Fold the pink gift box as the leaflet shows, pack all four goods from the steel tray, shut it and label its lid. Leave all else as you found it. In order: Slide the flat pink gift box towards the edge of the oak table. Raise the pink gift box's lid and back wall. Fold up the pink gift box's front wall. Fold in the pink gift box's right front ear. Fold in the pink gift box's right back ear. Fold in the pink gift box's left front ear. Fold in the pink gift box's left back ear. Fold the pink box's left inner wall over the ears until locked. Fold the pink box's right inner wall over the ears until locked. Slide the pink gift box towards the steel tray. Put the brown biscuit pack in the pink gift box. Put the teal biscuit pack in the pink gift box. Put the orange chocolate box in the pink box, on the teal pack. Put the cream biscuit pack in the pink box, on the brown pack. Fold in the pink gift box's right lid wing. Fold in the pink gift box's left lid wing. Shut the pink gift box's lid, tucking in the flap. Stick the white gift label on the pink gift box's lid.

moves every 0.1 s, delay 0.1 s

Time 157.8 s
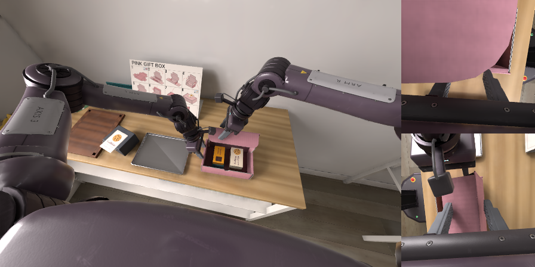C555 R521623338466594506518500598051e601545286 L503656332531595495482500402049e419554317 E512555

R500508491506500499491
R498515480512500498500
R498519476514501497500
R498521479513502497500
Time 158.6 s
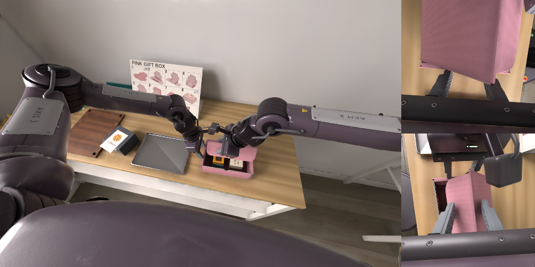C555 R519636325471590534521472594042e608554281 L503656332531595495482500402049e419554317 E512555

R501515494504501499500e500508499 Le505498502
R501507499502501500503
hold
hold
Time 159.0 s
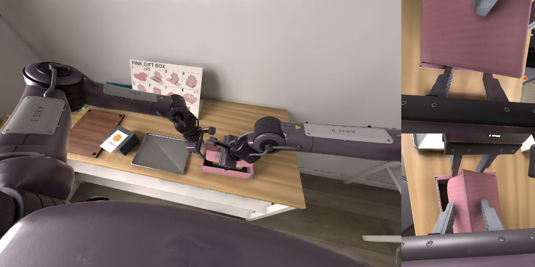C555 R519640323472588539521466592042e608556280 L503656332531595495482500402049e420553318 E512555

L499504499500500501500
hold
hold
R501507500502500499500
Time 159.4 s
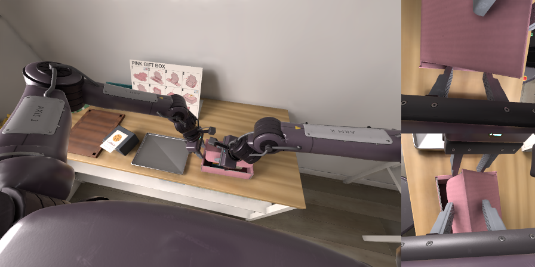C555 R519641323472588539521467592046e608556280 L503656332531595495482500402049e420553318 E512555

R501513498503501499500
R501515497505501499500
R501516496505501499503
R500516496504501499500
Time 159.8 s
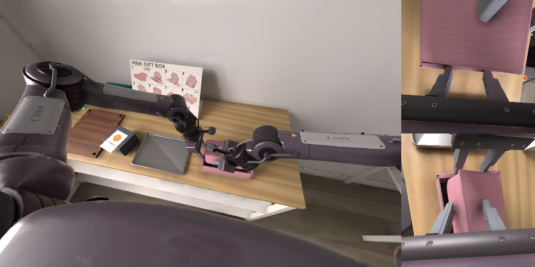C555 R519646321473586544522461589046e609560280 L503656333531595495483500402049e420553318 E512555

R500515496
R501510498501501499500
R501505500501500499503
hold
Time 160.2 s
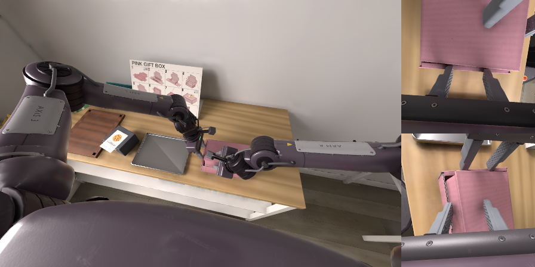C555 R518650319474585546522459588050e608563279 L503656332531595495482500402049e420553318 E512555

R501500502500500500500
hold
R502500502500501500497
R502500502501501500496
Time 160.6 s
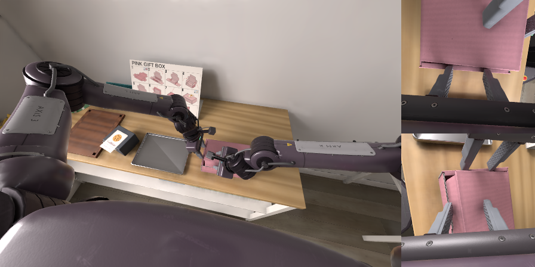C555 R518650319474585546522459588048e608563279 L503656332531595495482500402049e420553318 E512555

R501501501
hold
hold
R500501498495499500514
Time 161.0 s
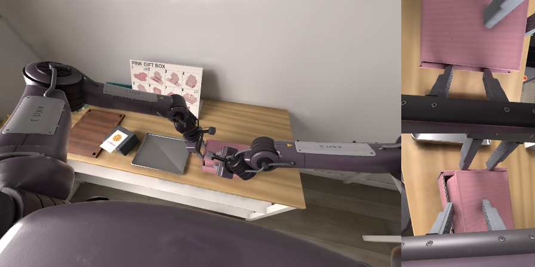C555 R518650319474585547523458588047e608563279 L503656332531595495482500402049e420553318 E512555

R500500495489498501525e498494504
R500500494487498502500e498492504
R499500493488498502518
R498504493493498501500
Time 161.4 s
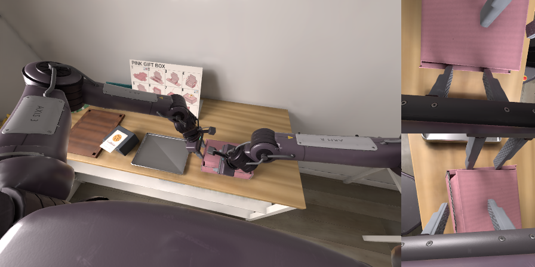C555 R518650317471591531521474594072e607560280 L503656332531595495482500402049e420553317 E512555

R499511493498499500493
R499513494
R499512494500500500490
R499511495
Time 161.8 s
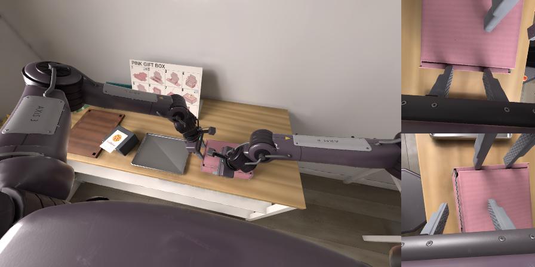C555 R518655315471591529520476595062e607563280 L503656332531595495482500402049e419553317 E512555

R500510496
hold
R500502499
hold
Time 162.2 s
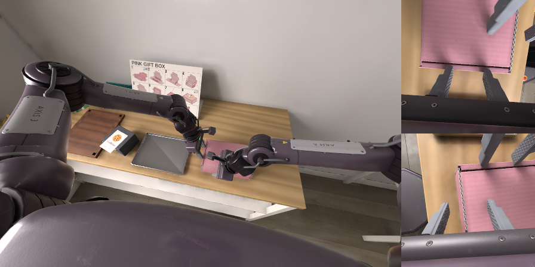C555 R518657314471591529520476595062e607565280 L503656332531595495482500402049e419553317 E512555

hold
R501486502500500500491 L493483499506498499492
R503473504499500500481 L484465499513497498490
R514472505498500499500e509479496 L473466496516499498500
R527480505496499499471 L462480491515501498500
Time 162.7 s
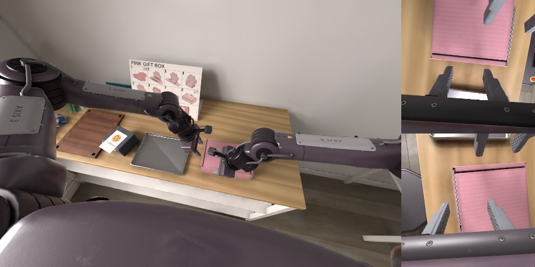C555 R520649315471592528520477595062e609559278 L496646331532594510485516402049e407548310 E512555

R540486508494499498500 L456490489515501497500e449499462
R548490509493499497469 L453497488516502497500e445506449
R551491510493500497500 L452499487516502498500e446515434
R552492510493500497488 L451499486515502498500e451514422
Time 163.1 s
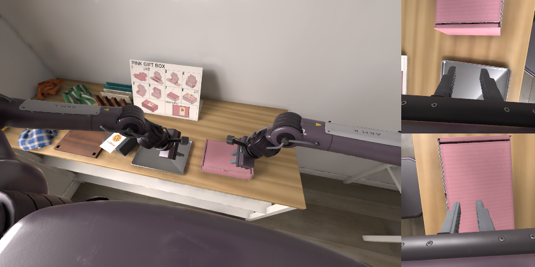C555 R540644320474595518518486597022e618552270 L476643326537588531484539409039e384551287 E512555

R550492509493499498500 L452498486515502498500
R549492509493499498487 L454498487515502497497e475504412
R551491509493499497500 L452499487515502498500
R550492509493499497500 L450498488516502498500
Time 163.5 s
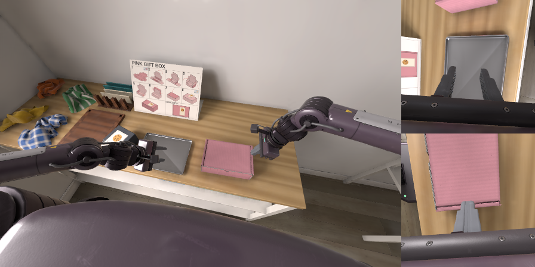C555 R563640325478597508517496599000e622548264 L455643321541577549483559421039e372552248 E512555

R532495506495500498500 L450497488517502498500e504474444
R511498502 L450497487517502499500e508475457
L450497487516503498500
L450497487516503497500
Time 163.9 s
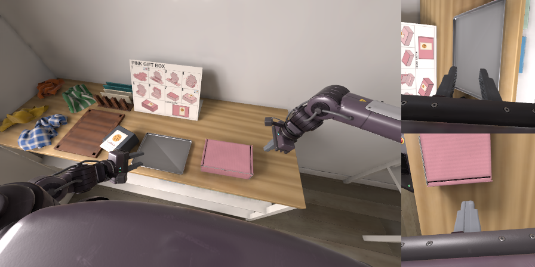C555 R571639327479598503516500599000e621547264 L433641316544562565482577438036e375542226 E512555

L450498485516502498500
L451498487516502498497e506502482
L454499492516502497500
L457502498515502497500
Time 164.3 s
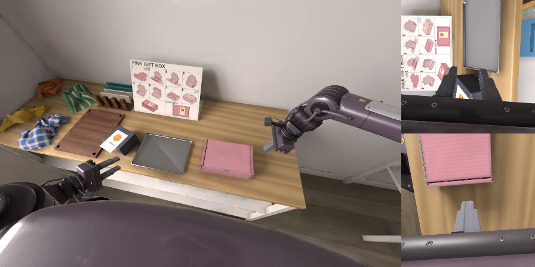C555 R571639327479598503516500599000e622547265 L411641311548543576483590459036e378543218 E512555

L465505504511501498500e500525497
L474507509506499499500e509534480
L479507511504499499500e514540475
L480507512505499498500e514543483
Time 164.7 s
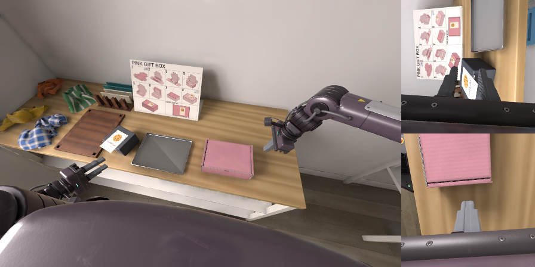C555 R571639327479598503517500599000e622547264 L398644314549532581486595471033e382557211 E512555

L474511518506499498500e514551494
L469515525506499498500e514559507
L466517529507499498500e513559522
L466517529507498498500e510554535
